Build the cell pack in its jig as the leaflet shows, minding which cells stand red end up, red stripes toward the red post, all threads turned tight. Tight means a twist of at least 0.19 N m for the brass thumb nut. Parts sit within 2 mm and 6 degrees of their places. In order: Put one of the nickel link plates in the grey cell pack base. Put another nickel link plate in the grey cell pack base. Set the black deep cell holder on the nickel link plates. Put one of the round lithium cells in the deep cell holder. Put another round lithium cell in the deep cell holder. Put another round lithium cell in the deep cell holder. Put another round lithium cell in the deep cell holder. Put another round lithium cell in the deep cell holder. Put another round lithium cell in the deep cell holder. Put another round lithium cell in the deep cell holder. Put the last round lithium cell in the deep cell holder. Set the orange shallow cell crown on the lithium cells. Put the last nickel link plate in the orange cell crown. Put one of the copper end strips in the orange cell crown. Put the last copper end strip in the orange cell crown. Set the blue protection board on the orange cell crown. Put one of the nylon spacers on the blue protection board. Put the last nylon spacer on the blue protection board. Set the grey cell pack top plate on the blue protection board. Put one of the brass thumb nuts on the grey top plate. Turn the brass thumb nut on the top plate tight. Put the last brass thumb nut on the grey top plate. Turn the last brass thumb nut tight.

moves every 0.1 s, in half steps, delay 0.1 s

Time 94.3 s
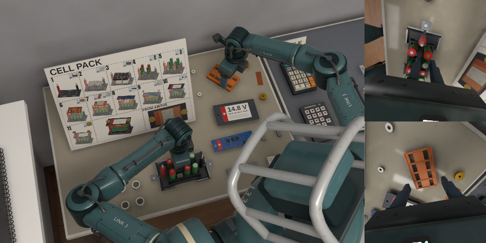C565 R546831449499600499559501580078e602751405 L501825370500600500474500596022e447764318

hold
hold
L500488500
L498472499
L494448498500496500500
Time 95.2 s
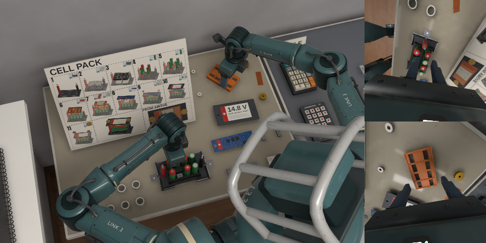C565 R546831449499600499559501580078e602751405 L493811364500600501461500592030e440756310

L410506445498468499500
L405514451500466500500
L403516457500466500500
L400514465500468500500
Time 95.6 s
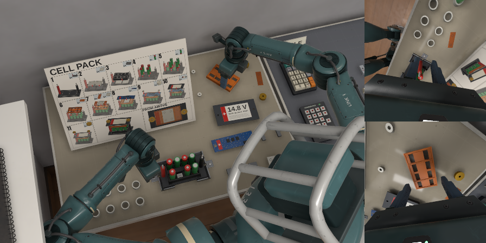C565 R546831449499600499559501580078e602751405 L472814354501600501439500580030e433753289

L399514469499468502500
L398514474499468502500
L400514478500468500500
L407512481500470500500
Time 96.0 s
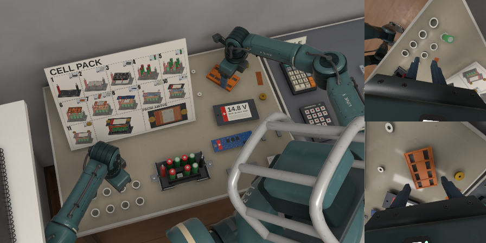C565 R546831449499600499559501580078e602751405 L450816348501600500422500563030e431750276

L417512484500474500500
L441508490500482500500
L465504495499490502500
L484502497499494502500
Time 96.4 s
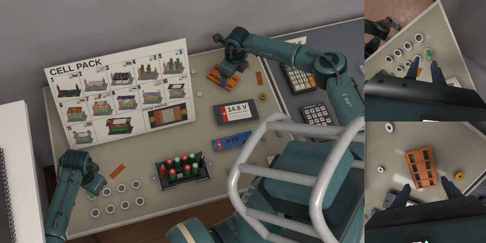C565 R546831449499600500559501580078e602751405 L437818345501600500414501551030e431749272

L494500498
hold
L500500500
hold
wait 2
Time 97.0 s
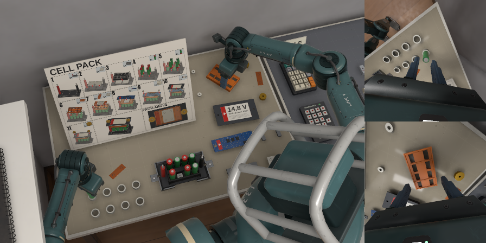C565 R546831449499600500559501580078e602751405 L436818345501600500413501550030e431749271

L500508503
L499518504
L497530503
L497534503
L499528502e499502507
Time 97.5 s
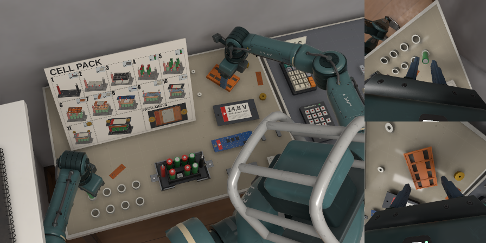C565 R546831449499600500559501580078e602751405 L436823346501600500413501550030e431751273

L500518500
L500508500
hold
L500500500500502500500
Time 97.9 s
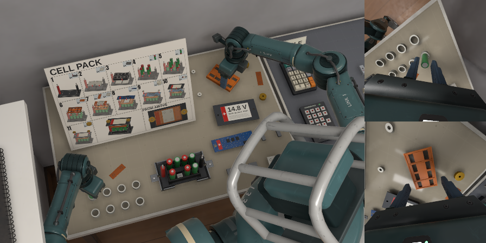C565 R546831449499600500559501580078e602751405 L436826346501600500413501550030e431751274

L500500500500502500480
hold
hold
hold
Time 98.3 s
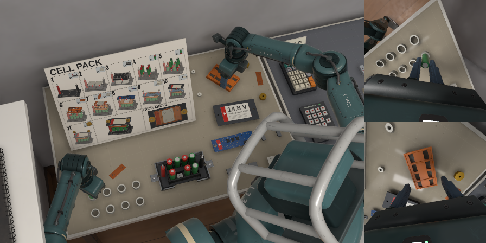C565 R546831449499600500559501580078e602751405 L436826346501600500414501551018e431751274

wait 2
L500488500
L502472501
L510448500500504500500
L528434500500512500500
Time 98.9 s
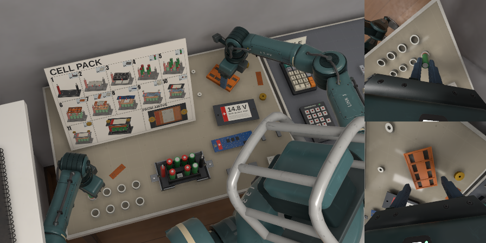C565 R546831449499600499559501580078e602751405 L436822346501600500414501551017e431749273

L561444501500522500500
L588462502500530500500
L603476504500532500500
L606480506500532500500
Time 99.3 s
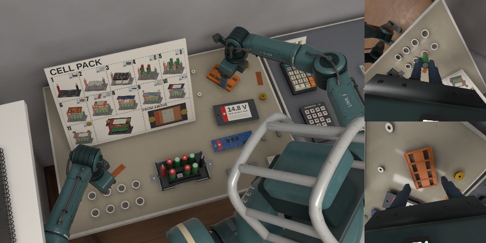C565 R546831449499600499559501580078e602751405 L451812346500600500424500565017e431749275

L606482512500532497500
L606482519500534497500e506508569
L602482526500532500500
L603480532500532500500
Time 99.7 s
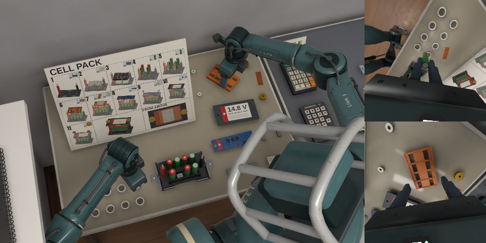C565 R546831449499600500559501580078e602751405 L473808349501600500442500582017e432751289

L599482537500532500500
L595482541500532500500
L588486541500530500500
L576492536500526500500
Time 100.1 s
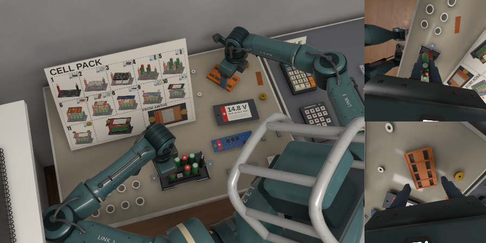C565 R546831449499600500559501580078e602751405 L495804358500600500464500593017e439754311

L549506522501518498500
L521518509501508498500
L506516502
hold
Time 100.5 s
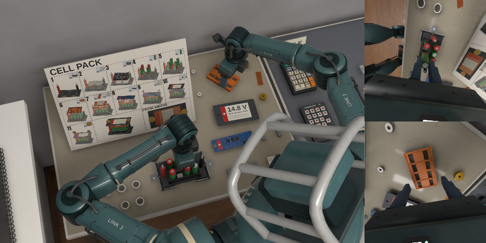C565 R546831449499600500559501580078e602751405 L504805362500600500474500597017e443756317

L500500500
hold
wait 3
L498510499
L498522499
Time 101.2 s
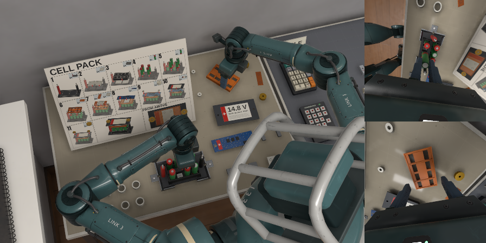C565 R546831449499600499559501580078e602751405 L504806362500600500474500597017e443756317

L498542499
L499554502
L500556500
L500546500500500500500
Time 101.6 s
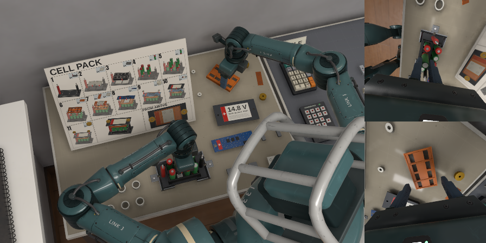C565 R546831449499600500559501580078e602751405 L503815362500600500474500596017e444761315

L500536500e504506501
L500530500e503506500
L500524500
L500520500
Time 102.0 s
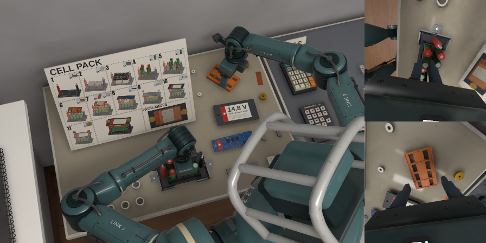C565 R546831449499600500559501580078e602751405 L504823362500600500474500597017e445763315

L500510500
hold
L500502500
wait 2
L500502500500500500510
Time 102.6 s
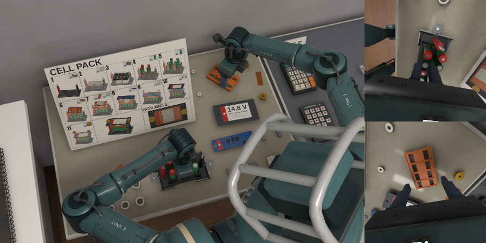C565 R546831449499600500559501580078e602751405 L504825362500600500474500597017e445764315

L500502500500500500505
hold
hold
hold
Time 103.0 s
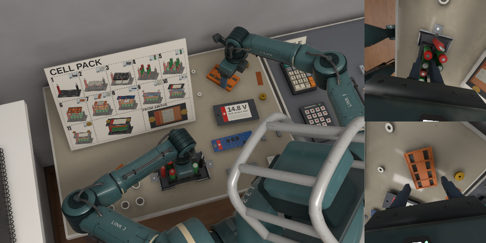C565 R546831449499600500559501580078e602751405 L504825362500600500474500597022e445764315

hold
R497506500 L500488500
R496514502 L500472500
R496524502 L494448501500498500500
R496528502 L482430500500492500511
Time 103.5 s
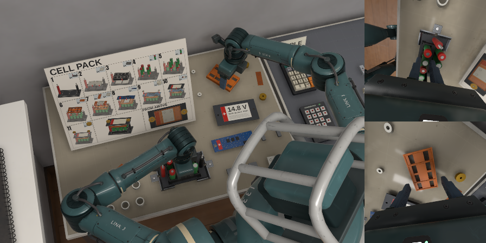C565 R545834449499600499559501580078e600753404 L503819362500600500473500596022e444761315

R496522502 L450438501500484500500
R497514500 L419456501498476499500
L401476502498472499500
R502502501500500500482 L397492504500472500500
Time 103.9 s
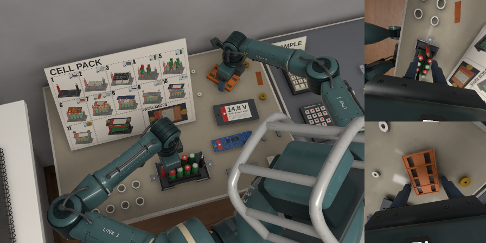C565 R545838449499600499559501580078e598755403 L488809362501600500458500591033e437755306

L394500504500472500500
L392500503500472500500
L391500501500472500500e484480453
R500500500501500498494 L396500501500474500500
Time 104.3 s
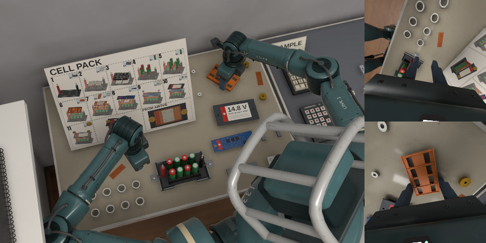C565 R545838449499600499559501580064e598755403 L465809363501600500440501580033e433752294

L405502503500474503500
L418506503500478503500
R500500500 L448516501500486500500
L476522501500494500500
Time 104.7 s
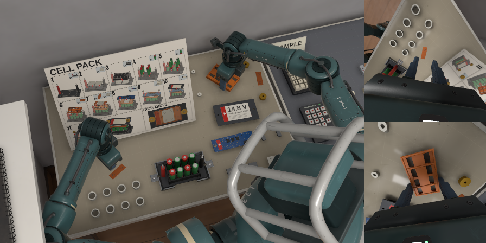C565 R545838449500600500559500580064e598755403 L447810363501600500428500570033e432751289

L494516501
hold
hold
hold
R500488497
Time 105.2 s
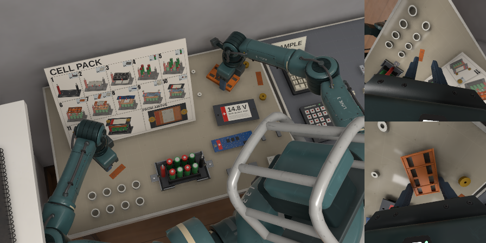C565 R545838449500600500559500580064e598755403 L447812363501600500428500569033e432751289

R499474492500498500500
R497464466500490500500
R493464435499480502500
R493462414499474502500e545460511
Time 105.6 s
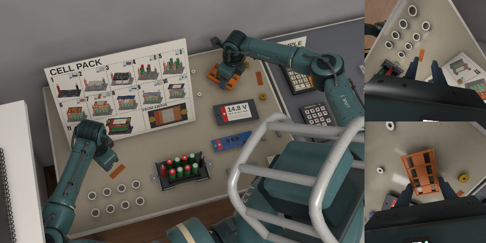C565 R544832444500600500555500583064e605750405 L447812363501600500428500569033e432751289

R491464400498472499500
R489466396498472499500
R486466396497472500500
R480464398499472502500
